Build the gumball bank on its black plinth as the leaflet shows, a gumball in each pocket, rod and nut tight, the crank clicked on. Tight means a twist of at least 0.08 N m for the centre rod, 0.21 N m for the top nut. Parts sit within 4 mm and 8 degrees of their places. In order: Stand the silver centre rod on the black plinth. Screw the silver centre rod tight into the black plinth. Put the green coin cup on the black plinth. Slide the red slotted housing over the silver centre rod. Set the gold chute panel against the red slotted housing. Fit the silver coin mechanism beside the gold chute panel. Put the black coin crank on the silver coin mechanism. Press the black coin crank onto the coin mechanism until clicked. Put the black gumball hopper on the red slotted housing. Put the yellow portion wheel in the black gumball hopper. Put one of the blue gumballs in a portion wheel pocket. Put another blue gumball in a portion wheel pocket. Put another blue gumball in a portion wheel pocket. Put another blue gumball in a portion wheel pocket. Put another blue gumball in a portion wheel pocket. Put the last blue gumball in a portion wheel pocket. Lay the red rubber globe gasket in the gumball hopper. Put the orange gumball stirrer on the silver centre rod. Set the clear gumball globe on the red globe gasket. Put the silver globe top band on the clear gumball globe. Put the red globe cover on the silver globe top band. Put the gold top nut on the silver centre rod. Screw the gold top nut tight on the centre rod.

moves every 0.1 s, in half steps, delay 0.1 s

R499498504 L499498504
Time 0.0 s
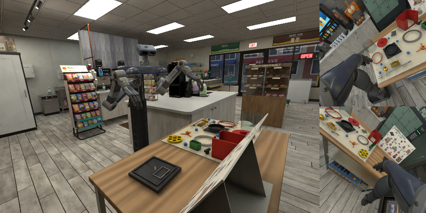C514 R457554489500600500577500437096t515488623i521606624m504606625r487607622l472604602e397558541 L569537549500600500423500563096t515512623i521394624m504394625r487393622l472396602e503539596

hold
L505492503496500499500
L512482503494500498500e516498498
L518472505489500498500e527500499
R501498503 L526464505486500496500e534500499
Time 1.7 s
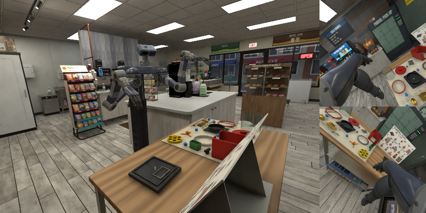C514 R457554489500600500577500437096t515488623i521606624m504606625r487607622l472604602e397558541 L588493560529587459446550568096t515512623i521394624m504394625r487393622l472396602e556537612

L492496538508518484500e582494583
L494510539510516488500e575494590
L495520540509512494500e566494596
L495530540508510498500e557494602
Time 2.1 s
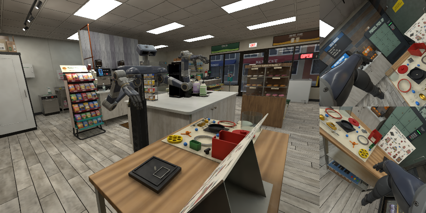C514 R457554489500600500577500437096t515488623i521606624m504606625r487607622l472604602e397558541 L587493567534586462460550577096t515512623i521394624m504394625r487393622l472396602e572535632

L494540542509510504500e548494606
L495550544511508509500e538494606
L494558546512506515500e527494604
L492564548514504519500e518494600
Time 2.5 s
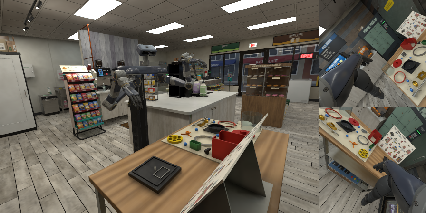C514 R457555489500600500577500437096t515488623i521606624m504606625r487607622l472604602e397558541 L585504576529590467464542583096t515512623i521394624m504394625r487393622l472396602e581534656

L489566550515502522500e510492598
L485566552515500524500e503492593
L485564552514498526500e497494589
L483560551513498528500e491494578
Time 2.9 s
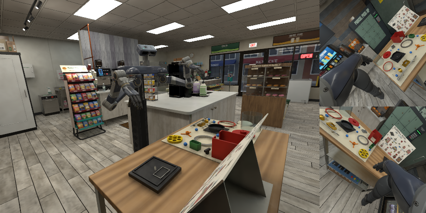C514 R457554489500600500577500437096t515488623i521606624m504606625r487607622l472604602e397558541 L582519587513597477459526587096t515512623i521394624m504394625r487393622l472396602e582532677

L482556548511496527500e488496569
L480550544511496524500e487496563
L481542540509496523500e486494553
L482534534508496520500e488496540
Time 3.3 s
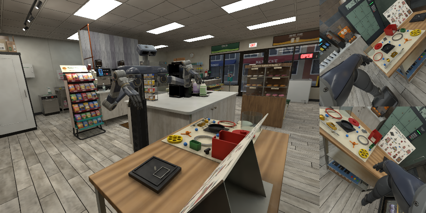C514 R457554490500600500577500437096t515488623i521606624m504606625r487607622l472604602e397558541 L577532598494599486453510587096t515512623i521394624m504394625r487393622l472396602e578531691

L486526529506496516500e488494533
L488518521504496512500e491496525
L493512514502498508500e493500517
L494506508501498506500
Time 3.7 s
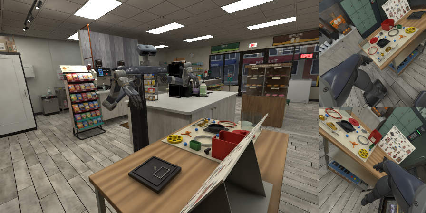C514 R457554490500600500577500437096t515488623i521606624m504606625r487607622l472604602e397558541 L574537603483598489449501586096t515512623i521394624m504394625r487393622l472396602e576531697

hold
hold
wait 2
L499498504
hold
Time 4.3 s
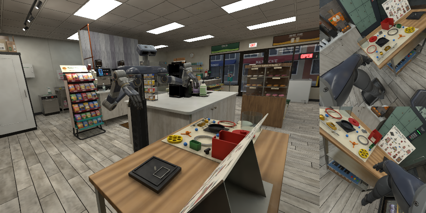C514 R457554490500600500577500437096t515488623i521606624m504606625r487607622l472604602e397558541 L574537604482598490449500586096t515512623i521394624m504394625r487393622l472396602e576530697

L498498503
hold
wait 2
B502496501
B505489503
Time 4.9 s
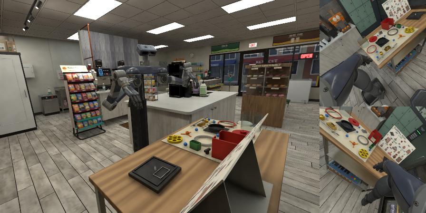C514 R457554489500600500577500437096t515488623i521606624m504606625r487607622l472604602e397558540 L573537604482598489449500586096t515512623i521394624m504394625r487393622l472396602e576530697

B508481505
B512473506
B515465508
B518458510
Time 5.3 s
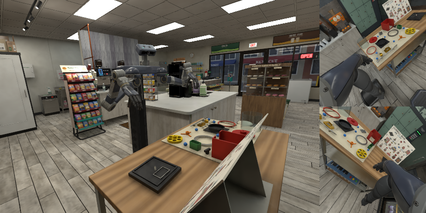C514 R457554480500600500578500438096t515488623i521606624m504606625r487607622l472604602e396558527 L572537596482598489447500585096t515512623i521394624m504394625r487393622l472396602e572530687

B521452511
B523447512
B525444513
B527441514
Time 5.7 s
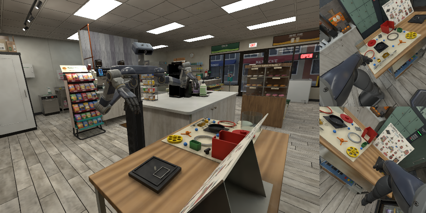C514 R456554456500600500581500441096t515488623i521606624m504606625r487607622l472604602e393558501 L567537577482598488444500583096t515512623i521394624m504394625r487393622l472396602e563530667

B527439515
B527438515
B527438514
B527440514
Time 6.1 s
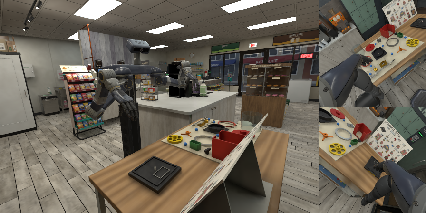C514 R457554427500600500583500445096t515488623i521606624m504606625r487607622l472604602e392558469 L562537552483598488441500580096t515512623i521394624m504394625r487393622l472396602e554530643

B525443514
B524446513
B522451511
B519457510
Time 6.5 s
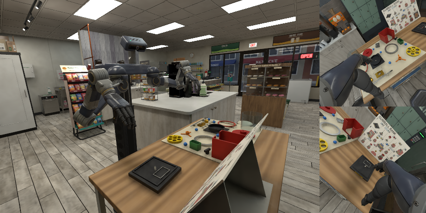C514 R458555400500600500585500448096t515488623i521606624m504606625r487607622l472604602e392558441 L558537530484598487437500578096t515512623i521394624m504394625r487393622l472396602e547530621

B515464509
B512471507
B510479505
B506487503
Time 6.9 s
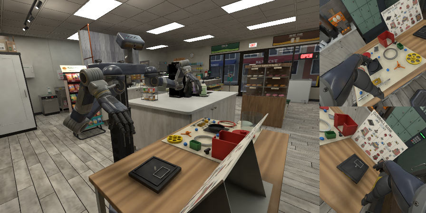C514 R460555385500600500587500450096t515488623i521606624m504606625r487607622l472604602e393558425 L556537516484598487435500576096t515512623i521394624m504394625r487393622l472396602e543531609

hold
hold
hold
hold
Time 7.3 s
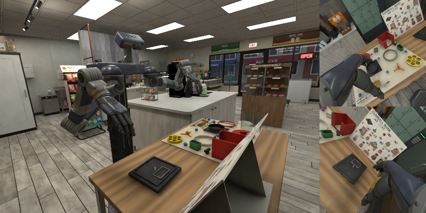C514 R460554383500600500587500451096t515488623i521606624m504606625r487607622l472604602e393558424 L556537515484598487435500576096t515512623i521394624m504394625r487393622l472396602e543531608

hold
hold
hold
hold
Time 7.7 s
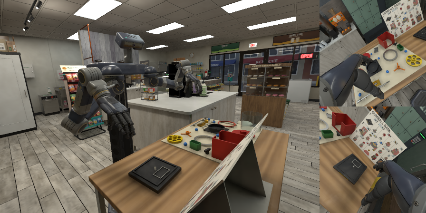C514 R460555383500600500587500450096t515488623i521606624m504606625r487607622l472604602e393558424 L556537515484598487435500576096t515512623i521394624m504394625r487393622l472396602e543530608

hold
hold
hold
Li499500500m500507500r500502500
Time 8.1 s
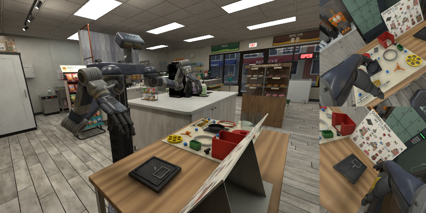C514 R460554383500600500587500450096t515488623i521606624m504606625r487607622l472604602e393558424 L556537515484598487435500576096t515512623i521394624m504394625r487393622l472396602e543530608

Li497500500m500533494r500520501l501508504
Li495500500m501555473r501551487l503537506
Lm502549457r502561457l507561486
Li497500500m502526462r502540448l506552460
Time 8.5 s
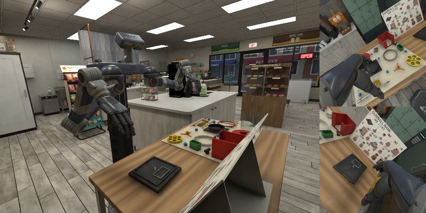C514 R460554383500600500587500450096t515488623i521606624m504606625r487607622l472604602e393558424 L556537515484598487435500576075t515512623i517396624m505449599r488447605l475437607e543530608

Lm501508479r502514464l504525456
Lm500503492r501501488
Lm500500495r500500498
Lr500500498l501500498
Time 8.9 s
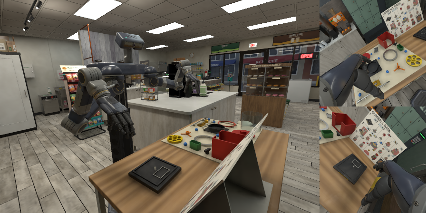C514 R460554383500600500587500450096t515488623i521606624m504606625r487607622l472604602e393558424 L556537515484598487435500576072t515512623i515395624m506457576r490460570l479462563e543530608

Rr500499500 Ll501500498
Ri501500500m501500500r500480501l501492504 Lr500500498
Ri502500500m502500500r501448487l503463506 Lr500500498
Ri502500500r502438457l507439486 Ll500500499
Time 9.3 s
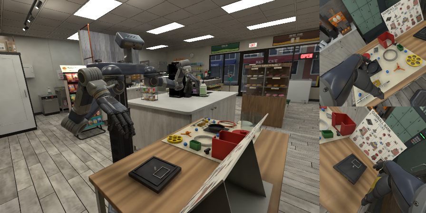C514 R460554383500600500587500450096t515488623i522605624m505606625r488580621l473590608e393558424 L556537515484598487435500576072t515512623i515395624m506456575r490460567l479462561e543530608

Rr502460448l506448460
Rr502488462l504475456 Lr500499499l500499499
Rr501499488l500497472
Rr500500498l500500492
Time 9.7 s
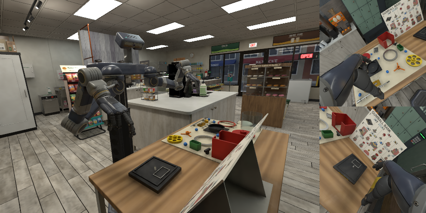C514 R460554383500600500587500450096t515488623i523606624m506606625r490540569l479538564e393558424 L556537515484598487435500576072t515512623i515395624m506456575r490460566l479461560e543530608

R501502501500498500500t500504501i500493501m500496500r500500497l500501496 L499502501t500496501i500508501
R514514497506492497500t500512501i500485501m500488500 L500522500503498497500t500488501i500516500
R527530492510482495500i501486501m500488500 L500546500504496496500i500515497
R538540486512476492500t500513500i501489500m500488500 L501568499507494493500t500489499i500514488
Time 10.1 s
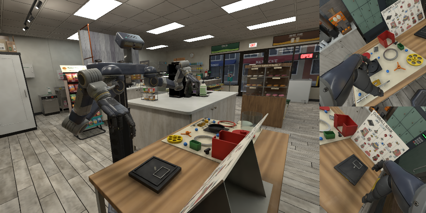C514 R463558382501600504590500457081t515498624i523592626m506596625r490540566l478539560e395560423 L556542515486598488434499575054t515502624i515410624m506456575r490460566l479461560e542533608

R543546483515474492500t500512500i500489500m500488500 L503586497507494490500t500490494i501512484e483536509
R545548484517472494500t500513500i500489500m500488500 L503594497508494488500t500487486i501510487
R545548484515472495500t500513500i500489500m501488500 L503594497510492490500t500489484i501510494
R545548484515472495500t500511500i500495500m501488500 L503594497510492490500t501489488i501510499
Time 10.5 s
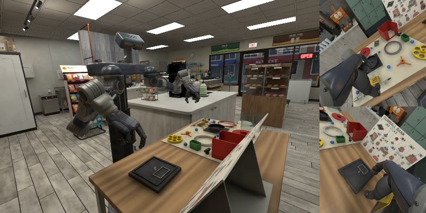C514 R474569379504598517597501477051t515513624i524578626m506581625r490540566l478539560e403561420 L558563514493600494430499572031t516487612i516426608m506456575r490460566l479461560e539542609

R546548486515472495500t500508500i500494500m500495500 L503590497507492490500t501489495i500505500e484538496
R548548484515472498500t500502500m500495500 L501574496505494491500t501490498i500504500
R548548484515472498500t500498500i500499500m500499500 L501554499505496494500t500497500i500502500
R548548484517472499500t500506499i499496499m500495499r500500499l501500499 L500530500
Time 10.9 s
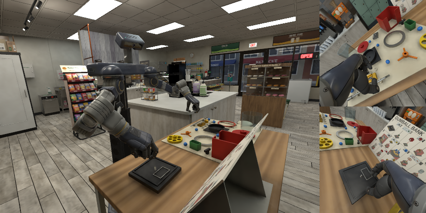C514 R484580375500595531600500499039t515519624i524573626m507573625r490540566l478539560e414558414 L559580513499600499427500568016t517475606i517432608m506456575r490460566l479461560e536549608

R545548484516474501500t500502500i500499500m500499500r499500500l501500500 L499508501501500499500t500499500i500501500
R541542486513476501500t500505499i500497499m500497499r500500499 Lt501497500
R534534490511480500500t500499500i500501500m500501500r500500501 L499498504t500499499i500502499
R518518495507490501500 Lt500496498i501506498m500500497r500500498l500500498
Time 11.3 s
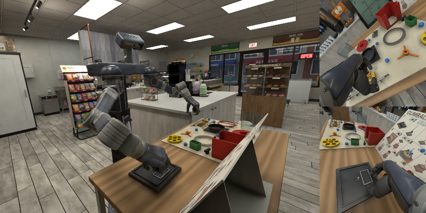C514 R494589372493591541598500518032t515523624i524570625m506571625r490540566l479539559e431550407 L559581513500600500427500568015t517474606i517433608m506456575r490460566l479461560e536550608

Lt500499499i500502499m500500499r499500500l500500499
Lt501495499i501504499m500500498r500500498l500500499
R497498503499500499500 Lt500500501i499497501m500500502r500500501l500500501
Lt500501501
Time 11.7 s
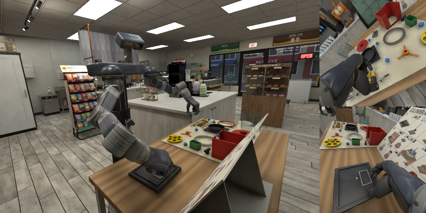C514 R494590372492591542598500519035t515522624i523572625m506572625r490540566l479539560e433549407 L559581513500600500427500568010t517471605i518437607m506456573r490460565l479461559e536550608

hold
hold
hold
R496498504
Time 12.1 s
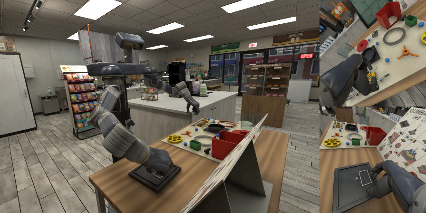C514 R494590372492591541598500519035t515522624i523572625m506572625r490540566l479539560e433549407 L559581513500600500427500568013t517473606i517434608m506456574r490460566l479461560e536550608

hold
hold
R499498504
L499500501
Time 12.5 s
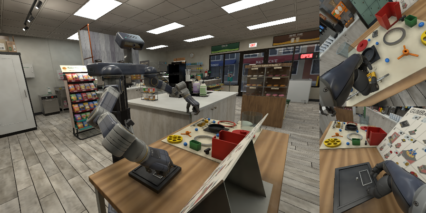C514 R494590372492591541598500519035t515522624i523572625m506572625r490540566l479539560e432549407 L559581513500600500427500568013t517473606i517434608m506456574r490460566l479461560e536550608

hold
L499508501
L499526501
R499498501 L499544501500498500500
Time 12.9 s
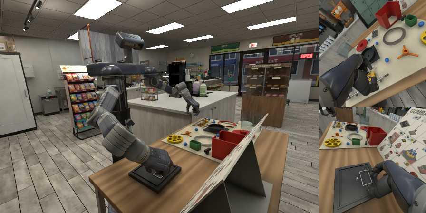C514 R494590372492591541598500519035t515522624i523572625m506572625r490540566l479539560e432549407 L559584513500600500427500568013t517473606i517433608m506456574r490460566l479461560e535551608

L500554503e480524504
L499556501e480522504
L499554501e480522504
L499546501e483522501
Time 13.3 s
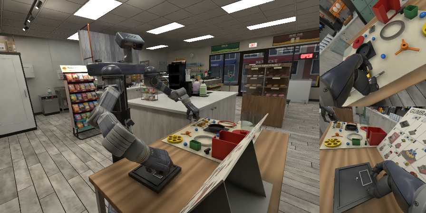C514 R494590372492591541598500519035t515522624i523572625m506572625r490540566l479539560e432549407 L559596513500600500426500568013t517473606i517433608m506456574r490460566l479461560e530557609

L499538501e486518500
L500528503e492512500
Le497504500
L499502501
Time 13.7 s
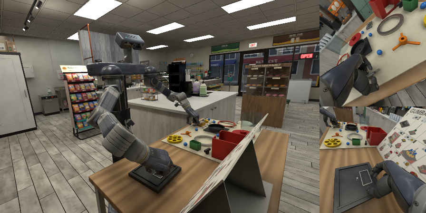C514 R494590372492591541598500519035t515522624i523572625m506572625r490540566l479539560e432549407 L559602513500600500426500568013t517473606i517433608m506456574r490460566l479461560e528559609

hold
hold
Lt501495500i501505500
hold
Lt500496500i500505500
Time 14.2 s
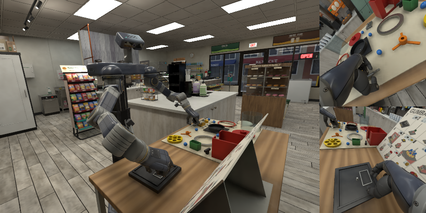C514 R494590372492591541598500519035t515522624i523572625m506572625r490540566l479539560e432549407 L559602513500600500426500568010t518470606i518436608m506456574r490460566l479461560e528559609

Li500505500
Lt500499500i501505500
Lt500498500i501505500
Lt500497500i500505500
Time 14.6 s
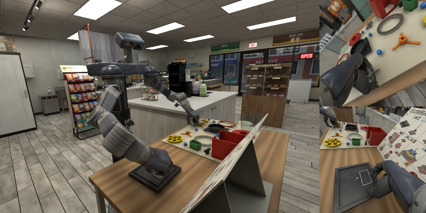C514 R494590372492591541598500519035t515522624i523572625m506572625r490540566l479539560e432549407 L559602513500600500426500568003t518467606i519442608m506456574r490460566l479461560e528559609

Lt500496500i500505500
Li501505500
Lt500501500i500501500
Lt500499499i500502498m500500499r500500499l500500499
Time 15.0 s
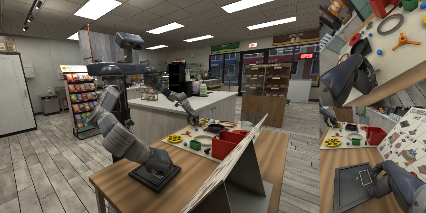C514 R494590372492591541598500519035t515522624i523572625m506572625r490540566l479539560e432549407 L559602513500600500426500568000t518465607i519446609m506456574r490460566l479461560e528559609

Lt501497497i501504496m500500497r500500497l500500497
Li501504497l501500497
Lt500496498i501505498m500500497r500500497
Lm500500497r500500497l501499498
